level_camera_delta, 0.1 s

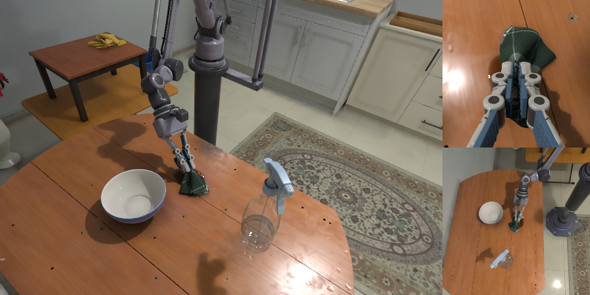R -51 540 522, 44 73 -53, -77 0 -64, 5. Camera 1377, 5 67 74, 100 -8 0

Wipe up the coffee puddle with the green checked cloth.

R500506500500500500498
